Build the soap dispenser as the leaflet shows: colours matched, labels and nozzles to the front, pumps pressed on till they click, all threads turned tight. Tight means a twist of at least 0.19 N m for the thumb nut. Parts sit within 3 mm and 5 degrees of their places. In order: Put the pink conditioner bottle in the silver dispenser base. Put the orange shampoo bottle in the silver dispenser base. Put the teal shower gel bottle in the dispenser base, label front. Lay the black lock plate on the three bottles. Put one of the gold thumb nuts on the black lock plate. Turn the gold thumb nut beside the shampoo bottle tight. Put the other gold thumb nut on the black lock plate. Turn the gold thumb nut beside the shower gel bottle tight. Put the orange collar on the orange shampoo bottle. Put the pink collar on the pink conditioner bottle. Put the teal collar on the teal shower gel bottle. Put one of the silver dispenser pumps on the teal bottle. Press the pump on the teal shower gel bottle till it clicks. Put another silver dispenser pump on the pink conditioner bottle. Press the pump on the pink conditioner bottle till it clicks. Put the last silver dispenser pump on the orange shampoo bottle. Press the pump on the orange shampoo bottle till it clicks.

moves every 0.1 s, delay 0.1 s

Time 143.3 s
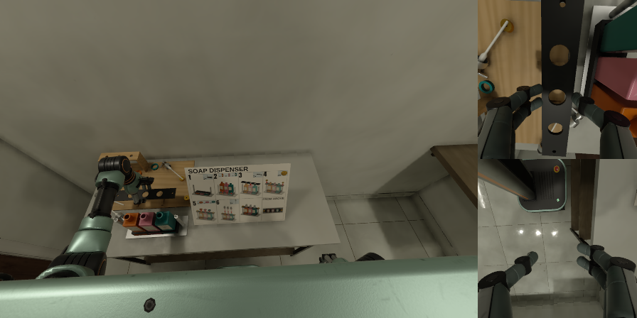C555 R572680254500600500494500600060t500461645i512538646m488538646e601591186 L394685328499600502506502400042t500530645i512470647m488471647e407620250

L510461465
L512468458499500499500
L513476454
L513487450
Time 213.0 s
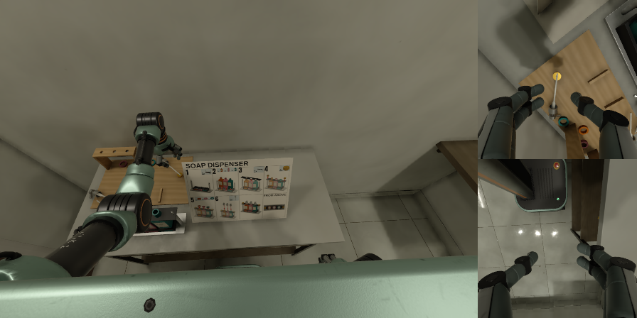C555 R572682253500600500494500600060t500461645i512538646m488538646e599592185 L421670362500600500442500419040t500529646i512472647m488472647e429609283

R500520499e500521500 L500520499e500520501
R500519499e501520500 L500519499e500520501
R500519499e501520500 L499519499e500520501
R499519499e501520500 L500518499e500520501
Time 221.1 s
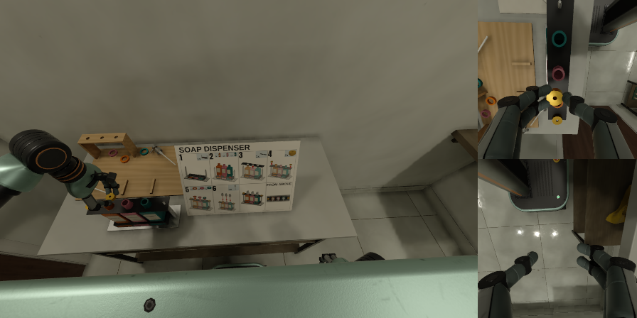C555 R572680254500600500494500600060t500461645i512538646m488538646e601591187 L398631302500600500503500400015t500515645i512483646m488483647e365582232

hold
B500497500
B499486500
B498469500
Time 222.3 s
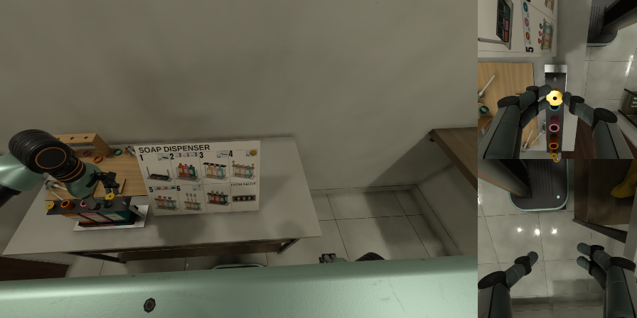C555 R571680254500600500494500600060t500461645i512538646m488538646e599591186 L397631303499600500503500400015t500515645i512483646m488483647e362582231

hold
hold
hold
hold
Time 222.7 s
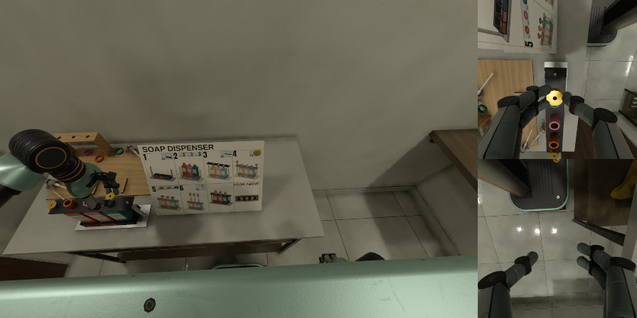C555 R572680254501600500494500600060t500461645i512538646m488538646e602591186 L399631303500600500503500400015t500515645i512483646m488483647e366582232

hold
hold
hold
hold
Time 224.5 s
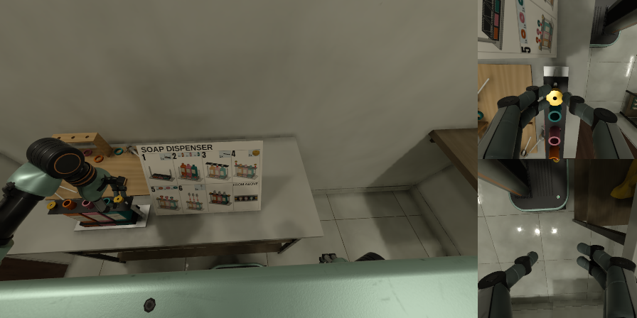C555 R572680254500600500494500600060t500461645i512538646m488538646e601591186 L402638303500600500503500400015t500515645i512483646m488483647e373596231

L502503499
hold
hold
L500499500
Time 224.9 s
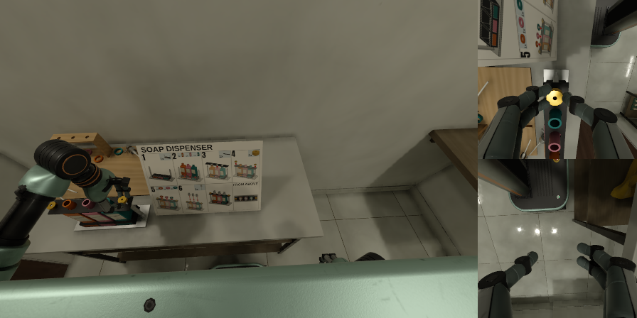C555 R572680254500600500494500600060t500461645i512538646m488538646e601591186 L403639303500600500503500400015t500515645i512483646m488483647e376600231

hold
L500500500
L500501499
L500503499
L500504499
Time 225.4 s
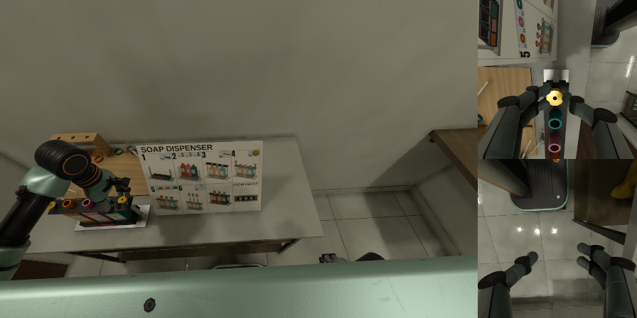C555 R572680254500600500494500600060t500461645i512538646m488538646e601591186 L403640303500600500503500400015t500515645i512483646m488483647e377600231

L500505500
L501505500
L501506500
L501505499
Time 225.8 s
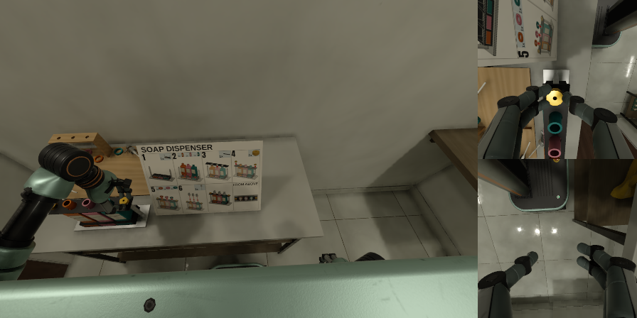C555 R572680254500600500494500600060t500461645i512538646m488538646e601591186 L403642303500600500503500400015t500515645i512483646m488483647e378602231

L500503499
L500499499
hold
hold
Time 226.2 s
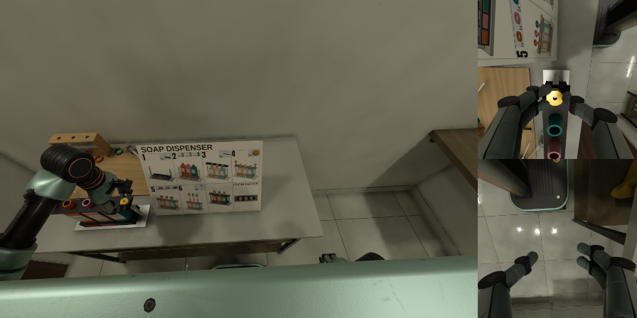C555 R572680254500600500494500600060t500461645i512538646m488538646e601591187 L403643303500600500503500400015t500515645i512484646m488483647e378602230

hold
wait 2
L500499500500521500500
L499499500500541500500
L499500500500552500500
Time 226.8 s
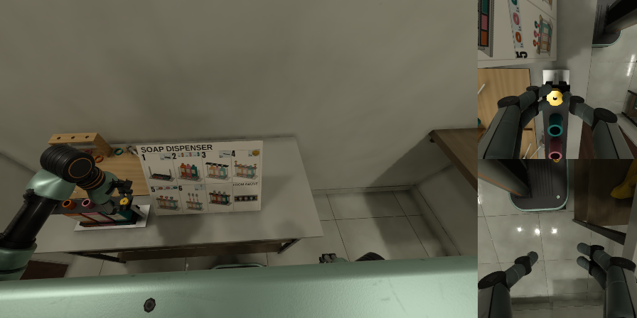C555 R572680254500600500494500600060t500461645i512538646m488538646e601591186 L403643303500600500494500400015t500515645i512484646m488483647e378602230

L499500500500553500500
L500499500500554500500
L500499501500554499500
L500500501500554499500
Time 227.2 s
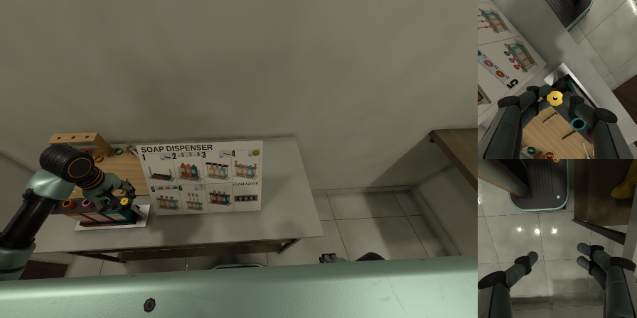C555 R572680254500600500494500600060t500461645i512538646m488538646e601591187 L402643303500600500428500430015t500515645i512484646m488483647e378602230

L500500501500554500500
L501499501500553500500
L501499501500552500500
L501500501500553500500
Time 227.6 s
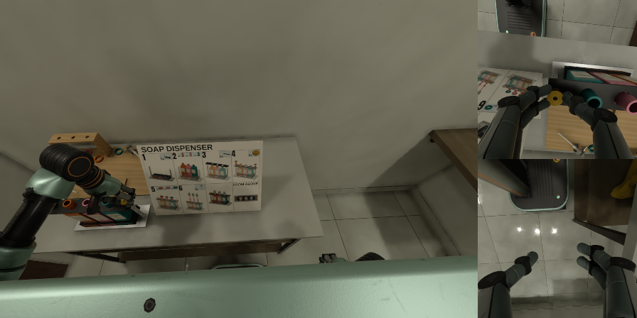C555 R572680254500600500494500600060t500461645i512538646m488538646e601591187 L402643304500600500400500499015t500515646i512484646m488483647e378602231

L501500501500554500500
L502500500500553500500
L502500500500553500500
L502500500500553500500
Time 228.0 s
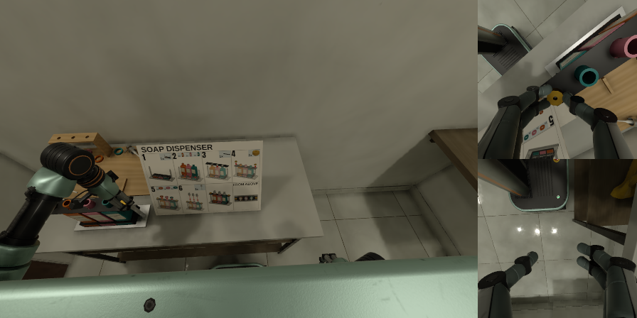C555 R572680254500600500494500600060t500461645i512538646m488538646e601591187 L402643305500600499426500567015t500515646i512484646m488483647e379603231

L502500500500553499500
L502499500500553499500
L502500499501551500500
L502500499501533500500
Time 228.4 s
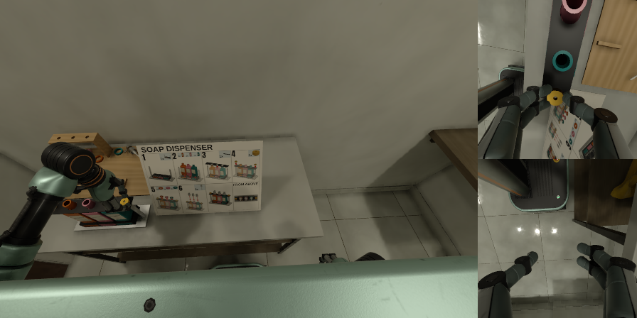C555 R572680254500600500494500600060t500461645i512538646m488538646e601591186 L403643305501600499491501600015t500516646i512484646m488483647e380604232

L501499499500514500500
hold
hold
L501500499t500490497i500506498m500508497
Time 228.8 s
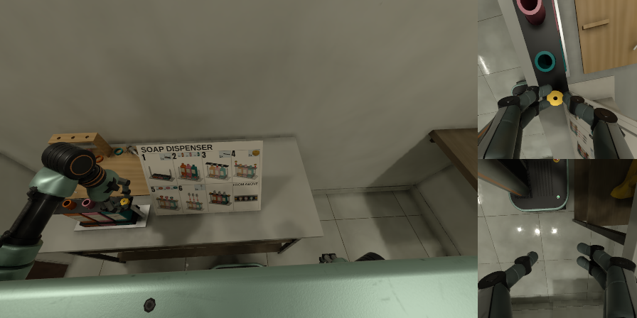C555 R572680254500600500494500600060t500461645i512538646m488538646e601591186 L403643305500600499521500598015t500515646i512484646m488483647e380604231

Lt500497499i500502499m500503499
Lt500501500i500499500m500499500
Lt500502500i500498500m500498500
Lt500503500i500497500m500497500
Lt500504500i500496500m500496500
Lt500507499i500493500m500494500
Lt500505499i500494500m500497500
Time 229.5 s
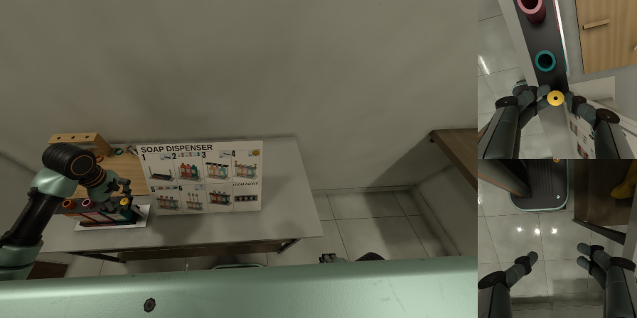C555 R572680254500600500494500600060t500461645i512538646m488538646e601591186 L403643305500600499520500598022t500519646i512481646m488480647e380604231

Lt500503500i500498500
hold
L500499500500497500500
L500499499500478500500
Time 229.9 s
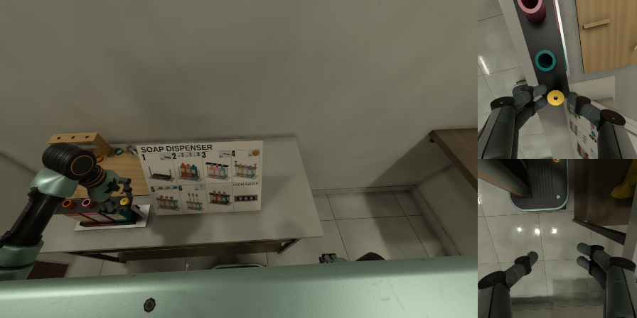C555 R572680254500600500494500600060t500461645i512538646m488538646e601591186 L403643305500600499520500598031t500524646i512476646m488477647e380605231

L499499499500458500500
L498499499500446500500
L498499499500445501500
L499500498500444501500
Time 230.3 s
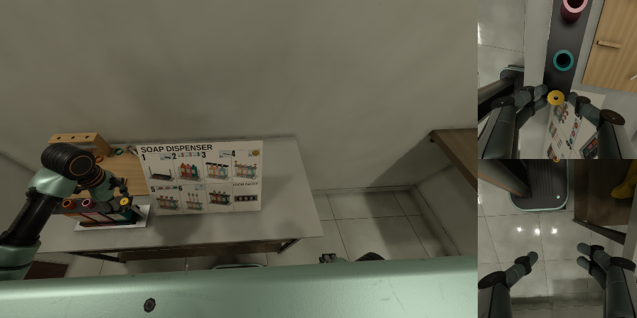C555 R572680254500600500494500600060t500461645i512538646m488538646e601591186 L402643305501600500472500596030t500524646i512477646m488477647e379603231

L500500498500443500500
L500499498500444500500
L500499498500444500500
L500499498500444500500
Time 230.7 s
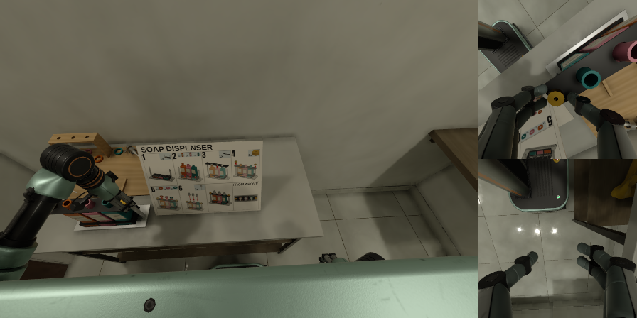C555 R572680254500600500494500600060t500461645i512538646m488538646e601591186 L402643304500600500412500548030t500524646i512477646m488477647e378602230

L501499498500444500500
L501499498500444500500
L502500498500444500500
L502500498500444500500
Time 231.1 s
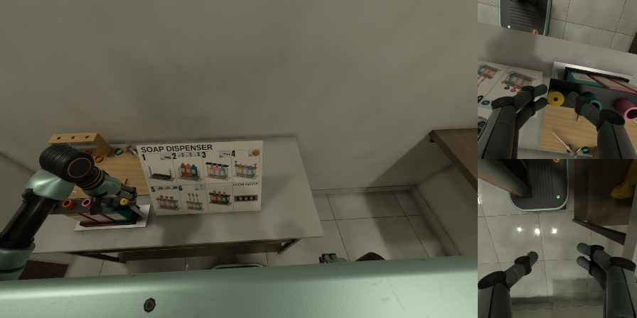C555 R572680254500600500494500600060t500461645i512538646m488538646e601591186 L402643303500600500404500471030t500524646i512477646m488477647e378602230

L502499499500445500500
L502499499500444500500
L502499499500444500500
L502500500500445500500
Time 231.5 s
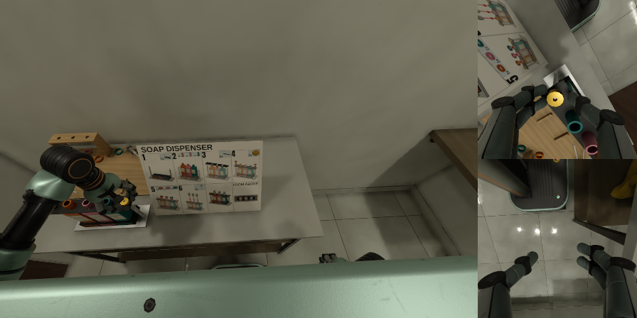C555 R572680254500600500494500600060t500461645i512538646m488538646e601591187 L403643303500600500453500412030t500524646i512477646m488477647e378602230

L502499500500443500500
L501499500500443500500
L501499501500444500500
L501500501500445500500
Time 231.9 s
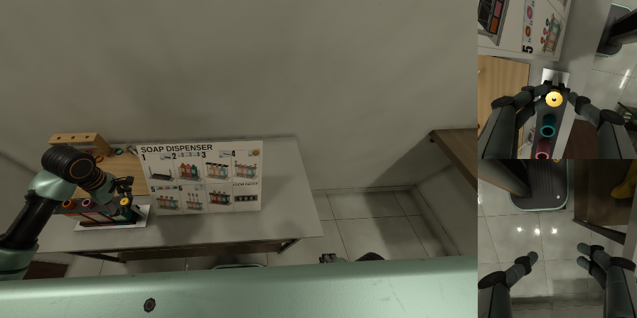C555 R572680254500600500494500600060t500461645i512538646m488538646e601591186 L403643303500600500530500405030t500524646i512477646m488477647e379603230

L501499501500444500500
L501499501500444500500
L501499501500443500500
L500500501500443500500
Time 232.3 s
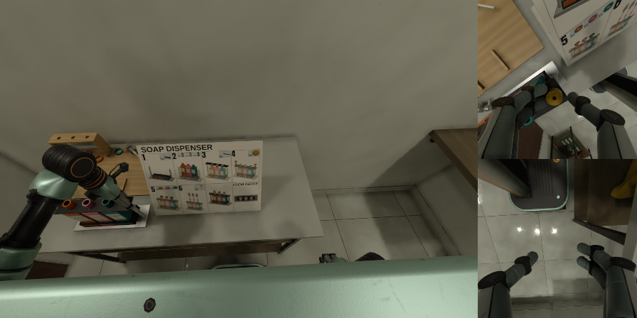C555 R572680254500600500494500600060t500461645i512538646m488538646e601591186 L404643304500600500588500453030t500524646i512477646m488477647e380604231

L499500501500444500500
L499499501500445500500
L499499501499443500500
L499499501499445500500
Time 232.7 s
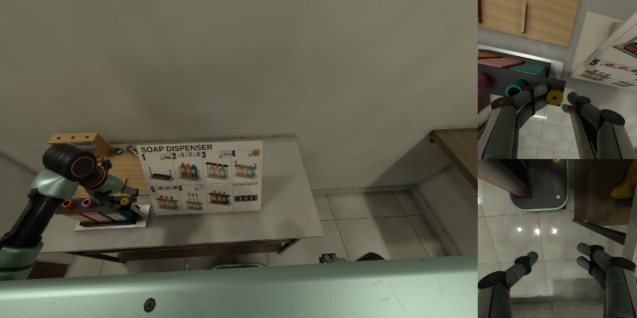C555 R572680254500600500494500600060t500461645i512538646m488538646e601591186 L404643304501600500595499531030t500524646i512477646m488477647e380604231

L499500500500448500500
L500499499500466501500
hold
hold
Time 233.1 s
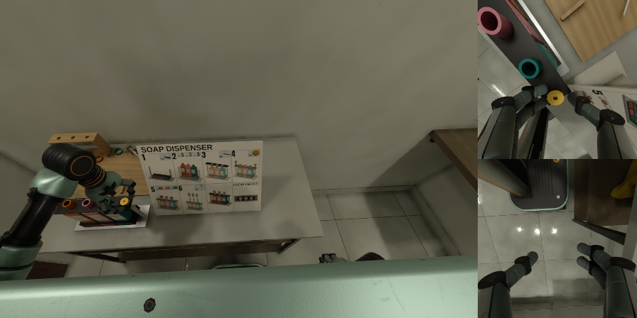C555 R572680254500600500494500600060t500461645i512538646m488538646e601591186 L403643304500600500555500584030t500524646i512477646m488477647e380604231

hold
Lt500491500i500508501m500509500
Lt500488500i500511501m500512500
Lt500494500i500505500m500505500
Lt500496498i500503498m500503498
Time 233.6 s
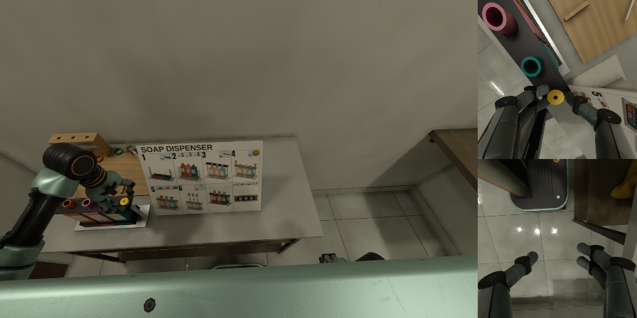C555 R572680254500600500494500600060t500461645i512538646m488538646e601591186 L403643304500600499553500585019t500518646i512482647m488482647e381605231

Lt500492496i500506497m500506497
Lt500487494i500509496m500510496
hold
L501499499t500487495i500510497m500510497
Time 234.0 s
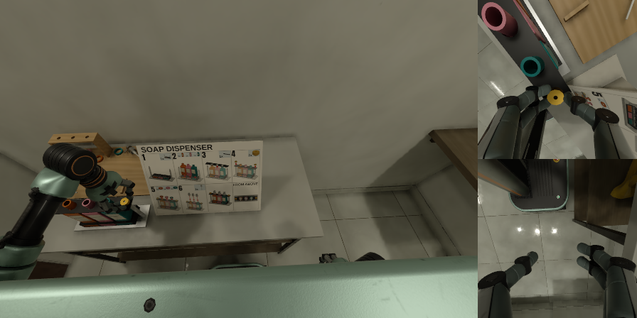C555 R572680254500600500494500600060t500461645i512538646m488538646e601591186 L403643304500600499553500585017t500517645i512483646m488483646e381605231

Li500510497
hold
hold
hold
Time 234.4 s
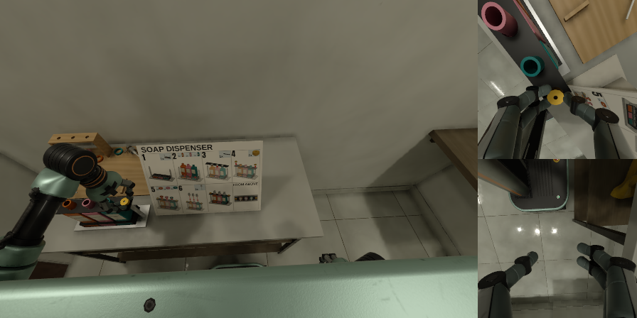C555 R572680254500600500494500600060t500461645i512538646m488538646e601591186 L403643304500600499553500585016t500516645i512483647m488484646e381605231

hold
hold
L501499499
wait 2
L502499498500522500500
L502499498500543499500
L502499498500555499500
L501499497501556500500
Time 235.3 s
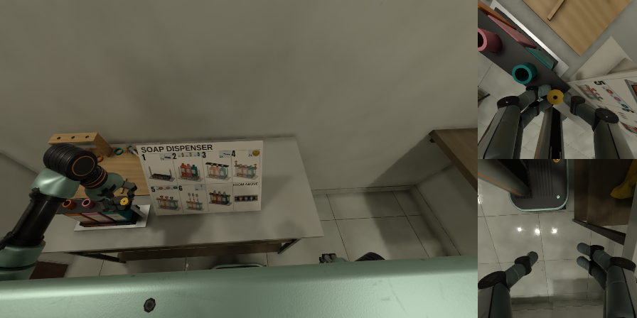C555 R572680254500600500494500600060t500461645i512538646m488538646e601591186 L404643304500600499581500559016t500516645i512483647m488484646e381605231

L501499497501556500500
L501499497500557500500
L501499498500556499500
L501499498500556499500
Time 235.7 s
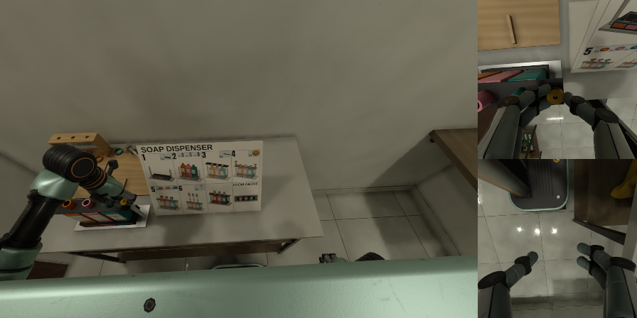C555 R572680254500600500494500600060t500461645i512538646m488538646e601591186 L404643303500600500599500484016t500516645i512482647m488484646e380604230

L500499498500556500500
L500499498500556500500
L500499498500555500500
L500499499500557499500
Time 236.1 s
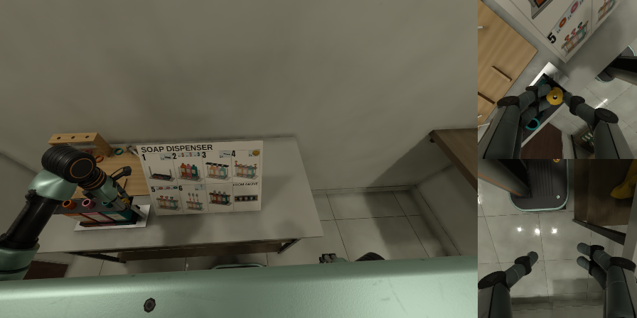C555 R572680254500600500494500600060t500461645i512538646m488538646e601591186 L403643303500600500558500419016t500516645i512482647m488484647e379603230

L500499499500556499500
L500499499500556500500
L500499499500556500500
L501499500500556500500
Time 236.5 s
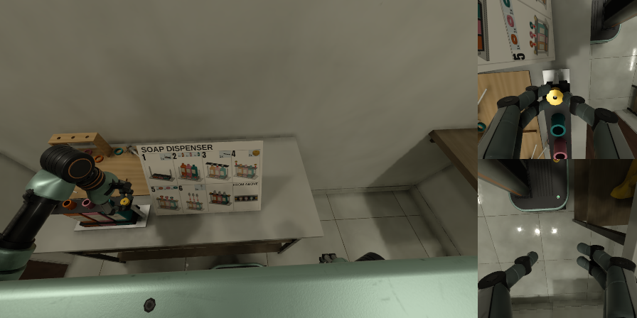C555 R572680254500600500494500600060t500461645i512538646m488538646e602591186 L403643303500600500484500401015t500516645i512482647m488483647e378602230

L501499500500557500500
L501499500500555500500
L501499500500555500500
L501499500500557500500
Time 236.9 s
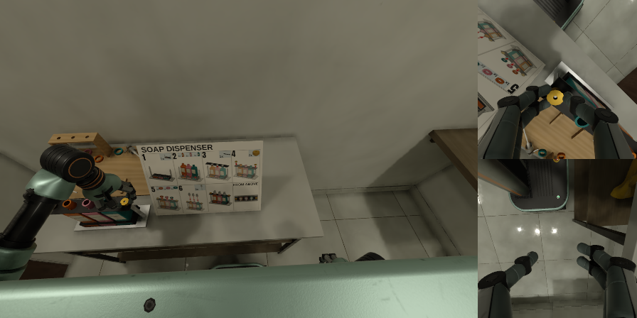C555 R572680254500600500494500600060t500461645i512538646m488538646e602591186 L402643304500600500419500442015t500516645i512483647m488484647e379602230

L501499500500556500500
L502499500500555500500
L502499500500556500500
L502499500500557500500
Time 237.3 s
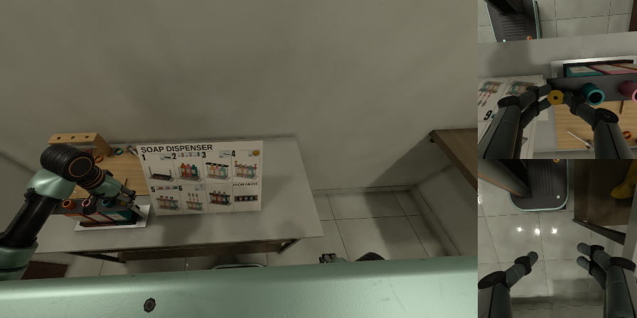C555 R572680254500600500494500600060t500461645i512538646m488538646e601591186 L402643304500600500401500516015t500516645i512483647m488484646e379603230

L502499499500557500500
L502499499500556500500
L502499499500556500500
L502499499500556500500
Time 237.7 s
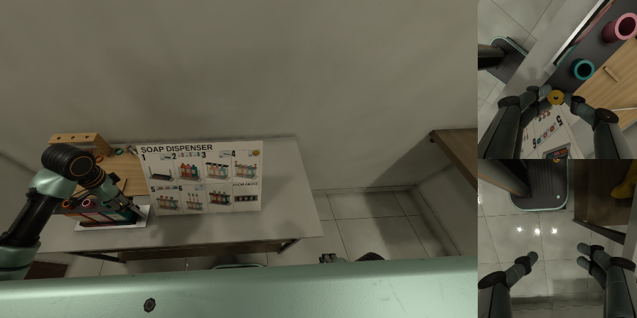C555 R572680254500600500494500600060t500461645i512538646m488538646e601591186 L403643304500600500442500581015t500517645i512484647m488484646e380604231

L503499499500557500500
L503499499500552500500
L502499499500534500500
hold
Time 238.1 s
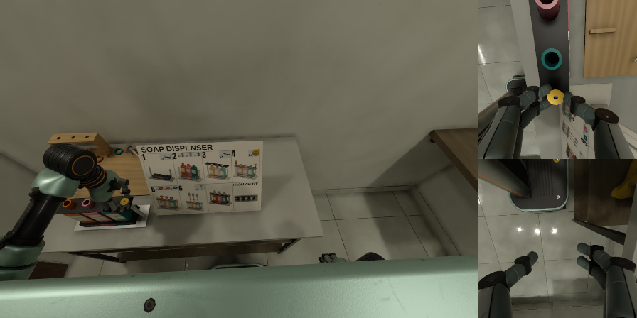C555 R572680254500600500494500600060t500461645i512538646m488538646e601591186 L403644305500600499513501599015t500516645i512483647m488484646e381605231

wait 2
Lt500494498i500505499m500505499
Lt500501500i500501500m500501500
Lt500502500i500499500m500498500
Lt500502500i500497500m500497500
Lt500503500i500496500m500496500
Lt500505500i500495500m500494500
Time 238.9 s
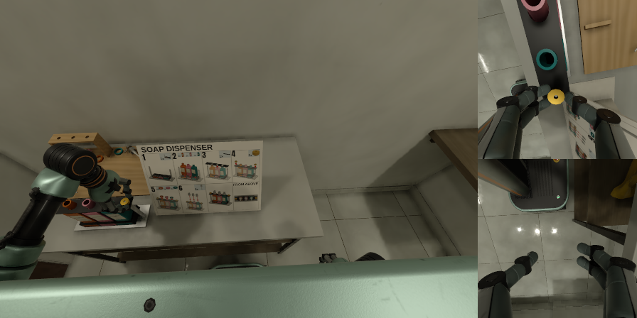C555 R572680254500600500494500600060t500461645i512538646m488538646e601591187 L403643305500600499518500598021t500519646i512481647m488482647e381605232

hold
hold
hold
hold
L500500499500489500500
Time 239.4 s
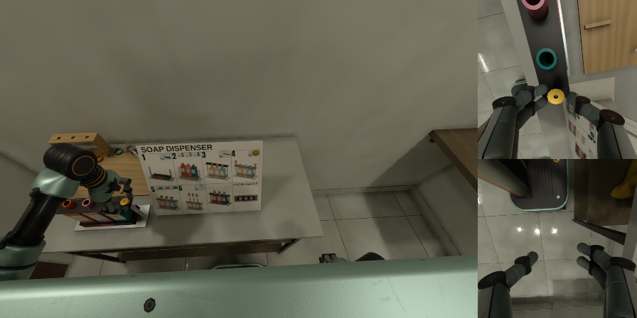C555 R572680254500600500494500600060t500461645i512538646m488538646e601591187 L403643305500600500518500598030t500524646i512477647m488477647e381605231

L499500499500468500500
L499499500500451500500
L499499500500444500500
L499499500500444500500
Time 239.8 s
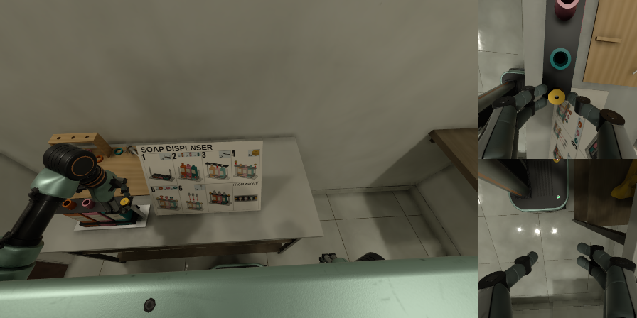C555 R572680254500600500494500600060t500461645i512538646m488538646e601591186 L403644304500600500480501598030t500524646i512477647m488477647e381605231

L499499499500444500500
L499499498500443501500
L499499498500443501500
L499500498500444500500
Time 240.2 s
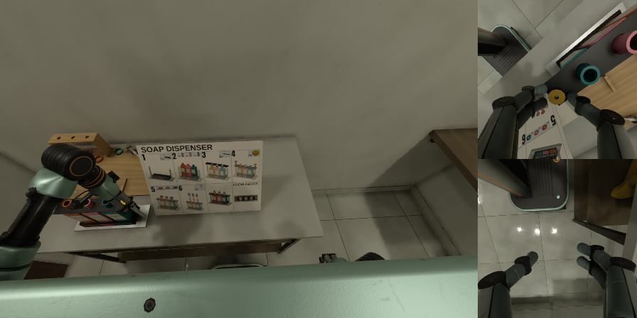C555 R572680254500600500494500600060t500461645i512538646m488538646e601591186 L403643304500600500416500554030t500524646i512477647m488477647e380604231

L499500498500444500500
L500499498500444500500
L500499499500444500500
L500499499500445500500
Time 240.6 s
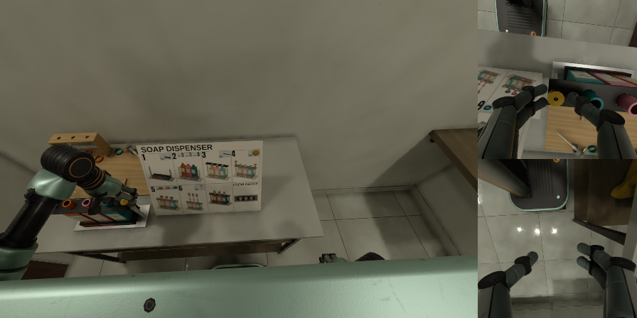C555 R572680254500600500494500600060t500461645i512538646m488538646e601591187 L402644304500600500402500479030t500524646i512477647m488477647e379603230

L501500498500444500500
L502499498500444500500
L501499498500444500500
L501499499500445500500
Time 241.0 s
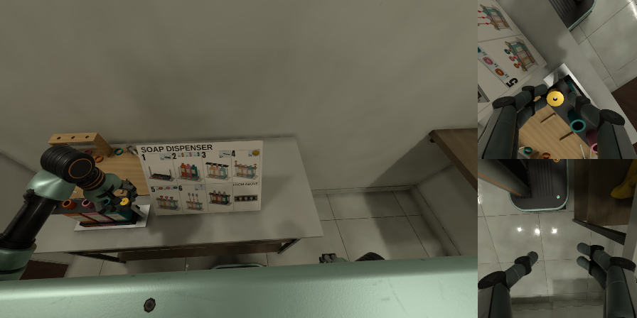C555 R572680254500600500494500600060t500461645i512538646m488538646e601591186 L402644303500600500446500416030t500524646i512477647m488477647e378602230

L502500499500445500500
L502500500500444500500
L502499500500444500500
L501499500500443500500
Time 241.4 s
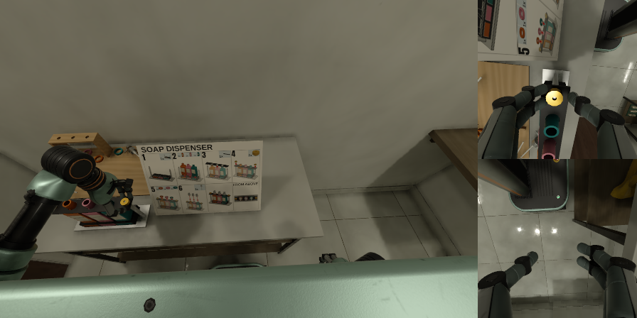C555 R572680254500600500494500600060t500461645i512538646m488538646e601591186 L403644303500600500521500402030t500524646i512477647m488477647e379603230

L502499500500445500500
L501499500500444500500
L501499500500444500500
L501499501500444500500
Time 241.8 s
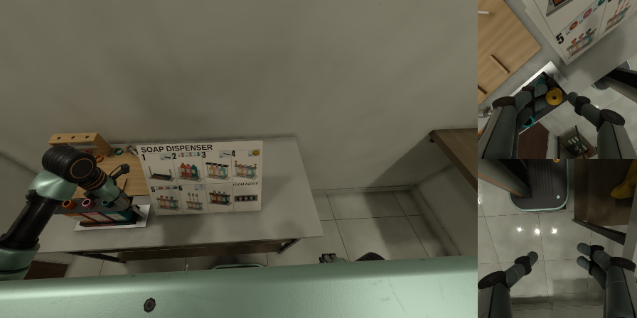C555 R572680254500600500494500600060t500461645i512538646m488538646e601591186 L403643303500600500584500446030t500524646i512477647m488477647e379603230

L501500501500444500500
L500500501500445500500
L500499501499444500500
L500499501499444500500
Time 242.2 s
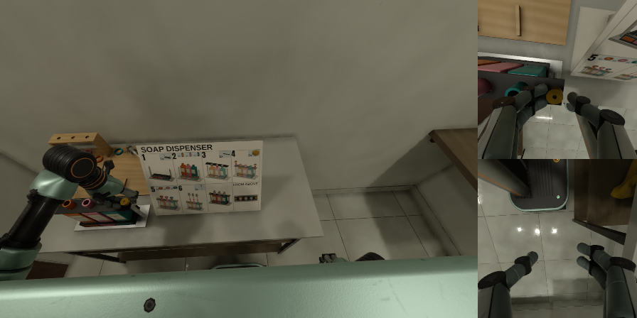C555 R572680254500600500494500600060t500461645i512538646m488538646e601591186 L404644304501600500598499521030t500524646i512477647m488477647e380604230

L500500501500444501500
L500499500500457501500
L500498500500477500500
hold
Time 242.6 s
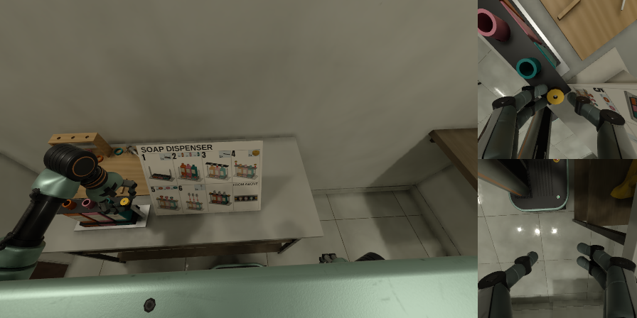C555 R572680254500600500494500600060t500461645i512538646m488538646e601591186 L404644304500600500558500582030t500524646i512477647m488477647e381605231

hold
hold
Lt500491500i500509500m500508500
Lt500498499i500502499m500501499
Lt500494498i500506498m500505499
